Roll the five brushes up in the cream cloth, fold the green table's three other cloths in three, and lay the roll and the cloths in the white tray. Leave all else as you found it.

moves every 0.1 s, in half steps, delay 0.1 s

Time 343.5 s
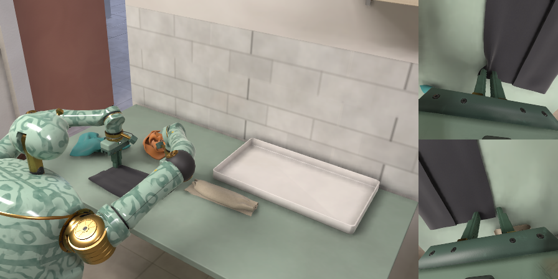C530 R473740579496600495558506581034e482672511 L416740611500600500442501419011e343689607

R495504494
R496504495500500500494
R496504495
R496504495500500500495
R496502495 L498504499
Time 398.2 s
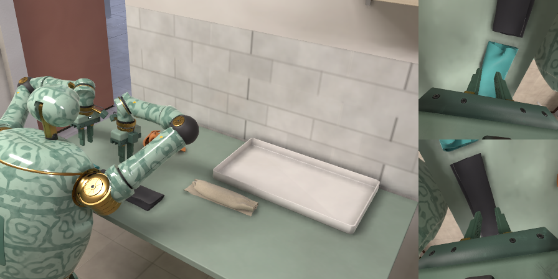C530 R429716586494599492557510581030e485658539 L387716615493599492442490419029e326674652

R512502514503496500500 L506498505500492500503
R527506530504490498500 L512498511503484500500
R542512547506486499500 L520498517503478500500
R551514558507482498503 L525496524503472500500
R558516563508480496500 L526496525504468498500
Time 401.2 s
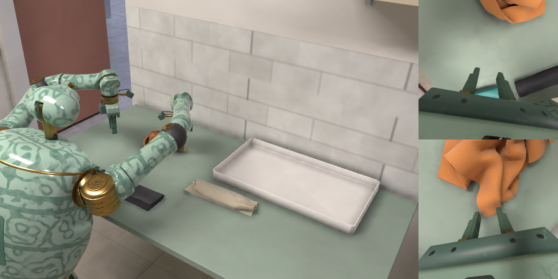C530 R479736644499599513495487599036e475679564 L410714637500600500534500406039e340673650

R500518500
R498510499500500500500
R498504499
hold
hold
R498502499
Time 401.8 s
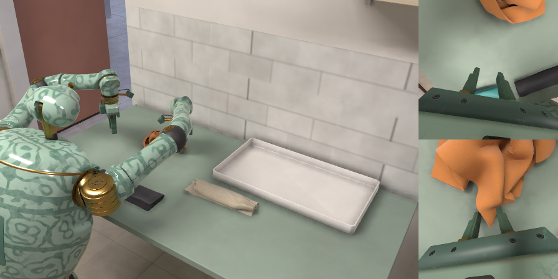C530 R479739644499599513494487599036e475681565 L410714637500600500534500406039e340673650

hold
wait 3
R500502500500500500495
R499502502
R498502503498500499494
R499502504
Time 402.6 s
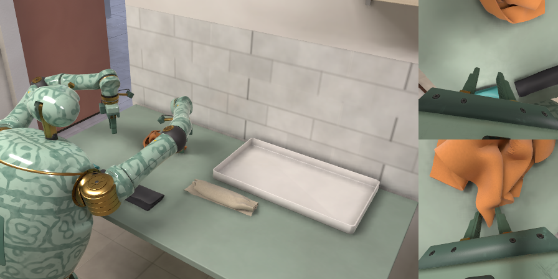C530 R478739645499599513494487599025e475681565 L410714637500600500534500406039e340673650

R500502503500500500495
R500500503
R499500504500500500495
hold
R498500503500500500494
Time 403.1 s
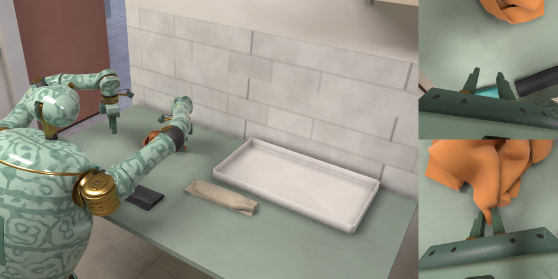C530 R478739646499599513494487599016e473682567 L410714637500600500534500406039e340673650

R499500504
R499502504500500500495
R499502504
R499502504500500500496
R499502504
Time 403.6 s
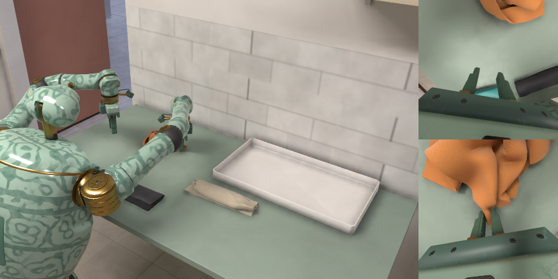C530 R478739647499599513494487599013e472682568 L410714637500600500534500406039e340673650

R499502504
hold
hold
R500502500
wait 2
R501490498503502500500
R504480498508504499500
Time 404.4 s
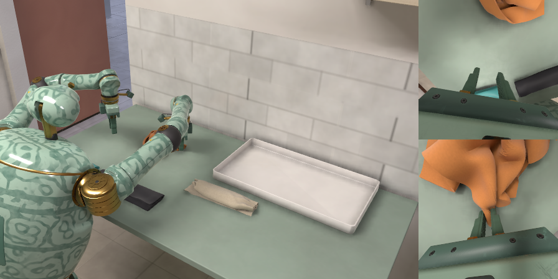C530 R478739648499599513494487599013e470683569 L410714637500600500534500406039e340673650

R509468494511506498504
R512460491513506500500
R514458488513508500497
R520462487512510501500
R524464488512512501500
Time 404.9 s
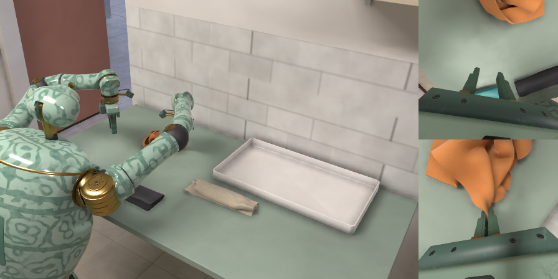C530 R481731647501597523499477597003e477678561 L410714637500600500534500406039e340673650

R527466488512514501500
R529470484510514500500
R532472484508514499500
R533474482507516498500
R533478480506518499500
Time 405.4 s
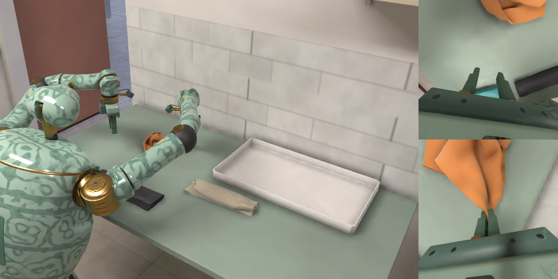C530 R489723643504595532511468594003e484674553 L410714637500600500534500406039e340673650

R534482478504518498500
R535484476503518500500
R535486474503516500500
R535488474503516500500
R535490474501516498500
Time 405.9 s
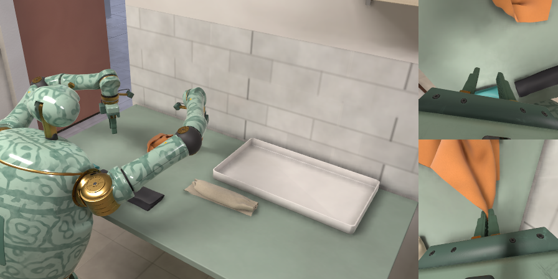C530 R498718637510593534525464590003e488672545 L410714637500600500534500406039e340673650

R533492472501516498500
R527494478501514498500
R519496484500510500500
R508498493
hold
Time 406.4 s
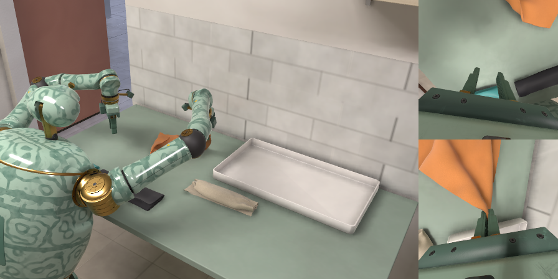C530 R507716631515593534536463585003e491671540 L410714637500600500534500406039e340673650

R500498497
hold
hold
hold
hold
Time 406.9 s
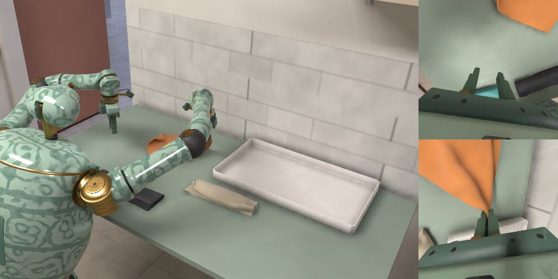C530 R507716631515593534537463585003e491671540 L410714637500600500534500406039e340673650

hold
hold
R498498499502500501500 L502498497
R498498499504500505500 L514500491500502500500
R500498500502500511500 L529500482502504501500
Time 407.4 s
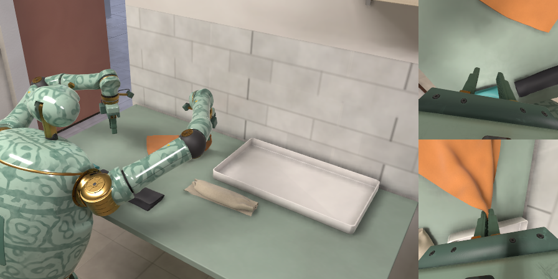C530 R507716631515593534537463585003e491671540 L410714637500600500534500406039e340673650

R500500500502500517500 L545502474503506502500
R498500499503500520500 L556506469504508501500
R501498498503500520500 L560510467503508500500
R500496500502498517500 L562512467503508500500
R498498499502498514500 L563514469503508500500
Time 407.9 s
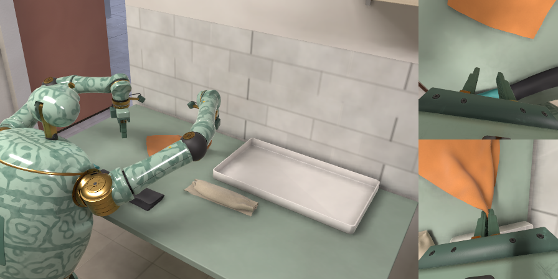C530 R507716631501593536542467585003e492674540 L423715630499600502528503404039e353672646

R498498499502500511500 L560514470503508500500
R498498499501500508500 L560518470503506500500
R498498499501500506500 L562522471503506500500
L560526473504506498500
L558530476504506498500
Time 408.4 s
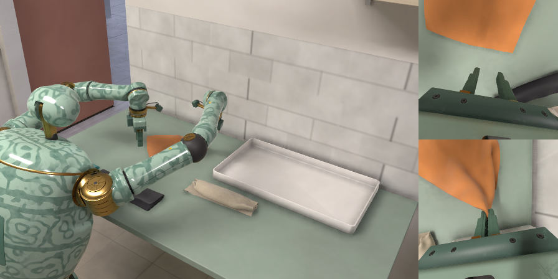C530 R507716631492592537544470585003e492675541 L440720622498600505521505402039e371674637

L554534478503504500500
L551538478503504500500
L542532484
L527522490
R498498499 L512512497501502498500
